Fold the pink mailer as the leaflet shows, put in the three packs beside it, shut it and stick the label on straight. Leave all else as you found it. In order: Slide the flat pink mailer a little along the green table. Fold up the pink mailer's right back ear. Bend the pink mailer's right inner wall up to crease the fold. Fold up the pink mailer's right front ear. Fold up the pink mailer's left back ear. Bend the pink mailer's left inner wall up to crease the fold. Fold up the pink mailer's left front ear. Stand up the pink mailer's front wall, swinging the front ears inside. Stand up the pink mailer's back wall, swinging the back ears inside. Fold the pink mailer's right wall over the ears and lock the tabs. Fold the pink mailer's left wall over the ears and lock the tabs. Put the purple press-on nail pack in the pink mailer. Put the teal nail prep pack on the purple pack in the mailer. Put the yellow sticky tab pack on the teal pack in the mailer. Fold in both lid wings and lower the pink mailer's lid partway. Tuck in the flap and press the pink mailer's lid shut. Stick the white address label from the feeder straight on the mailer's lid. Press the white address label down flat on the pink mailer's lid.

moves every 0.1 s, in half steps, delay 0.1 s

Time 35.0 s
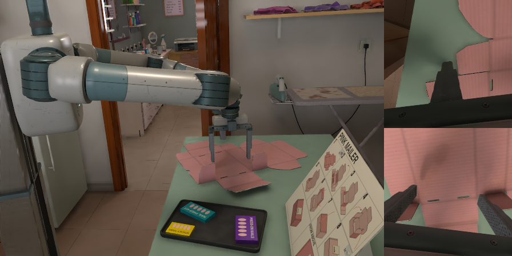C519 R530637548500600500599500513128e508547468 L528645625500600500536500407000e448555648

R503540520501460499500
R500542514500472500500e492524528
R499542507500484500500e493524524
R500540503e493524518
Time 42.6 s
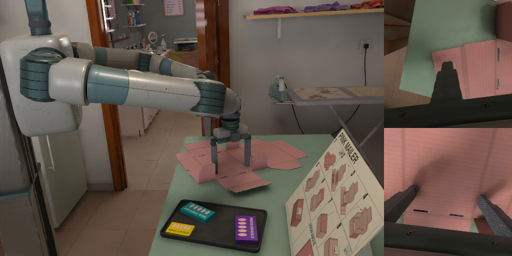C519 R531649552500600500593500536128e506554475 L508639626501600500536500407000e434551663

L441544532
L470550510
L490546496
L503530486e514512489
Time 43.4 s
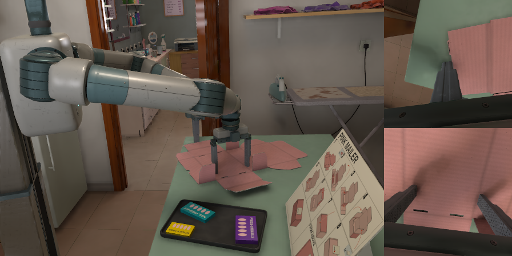C519 R531649552500600500593500536128e506554475 L496649631500600500536500407000e425555668

L506456483
L508452477
L511450472
L514452463
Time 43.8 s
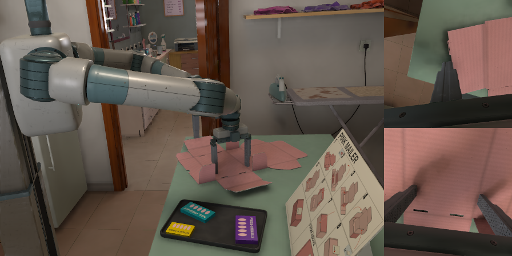C519 R531649552500600500593500536128e506554475 L497643630499600501536501407000e425552668

L515456459
L518462456
L515472459
L506490486
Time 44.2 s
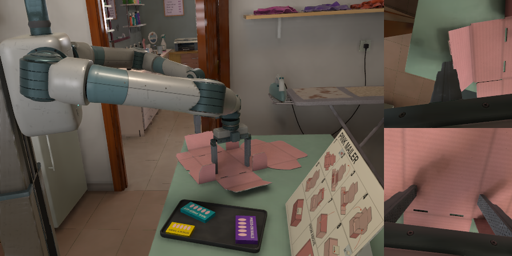C519 R531649552500600500593500536128e506555475 L499635625499600501536501407000e428549667

L492512517e486500509
L481530540
L471540547
L458538537
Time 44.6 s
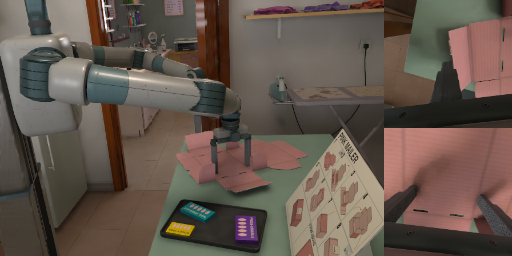C519 R531649552500600500593500536128e506554475 L498636626500600500536500407000e427549668

L442530525
L419516496
L405506471
L401500444e458500520
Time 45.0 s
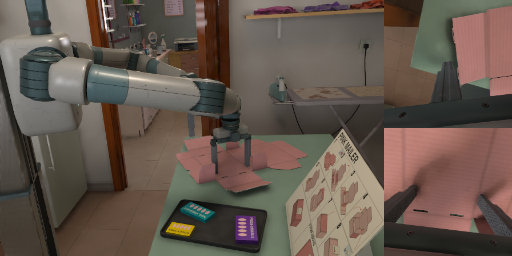C519 R531649552500600500593500536128e506554475 L489641631500600500536500407000e419551672

L416500426
L457506407
L498514397
L520516405
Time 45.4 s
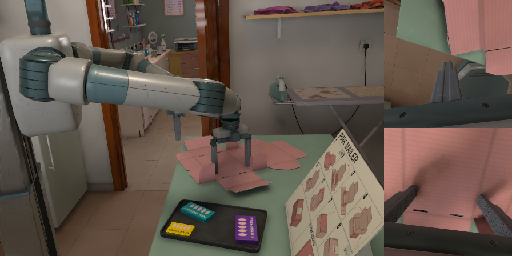C519 R531649552500600500593500536128e506555475 L474642620501600500536500407000e414552675

L522512423
L514508455
L507502479
hold
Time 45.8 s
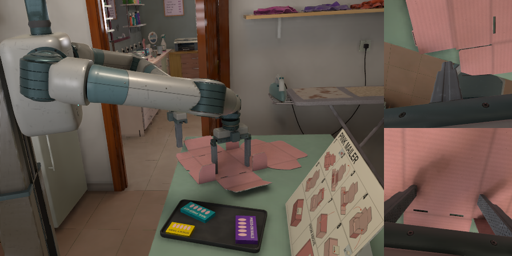C519 R531649552500600500593500536128e506554475 L477644605500600500536500407000e424556668

hold
L500512497
L501524496e506510494
L503530491e507514493
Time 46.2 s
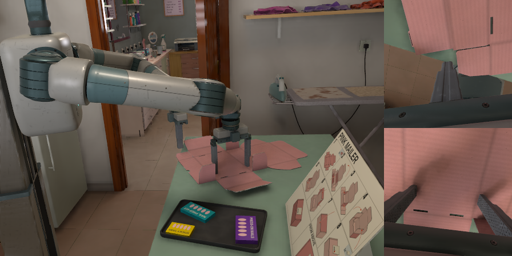C519 R531649552500600500593500536128e506554475 L477646605500600500536500407000e425557668

L503524489e513510490
L506514483
L507504482
L507490484
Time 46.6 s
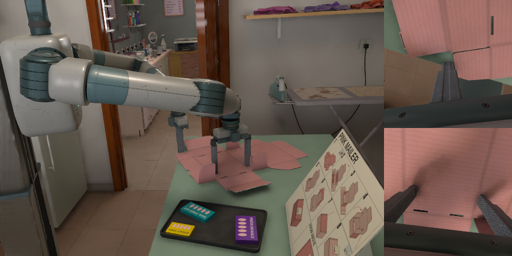C519 R531649552500600500593500536128e506555475 L478650603500600500536500407000e426559666

L504478490
L504466487499500499500
L506460486
L507458482
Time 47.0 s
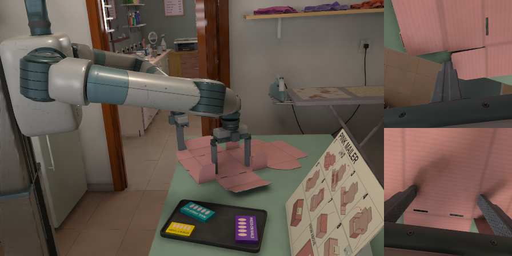C519 R531649552500600500593500536128e506555475 L479646602500600501536501407000e428558665

L508458477
L510462473
L511468474
L504488490
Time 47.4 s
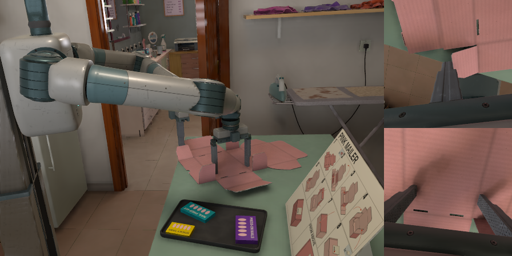C519 R531649552500600500593500536128e506555475 L480639599500600500536501407000e430555665

L496510507
L492532520
L490542524
L493546518
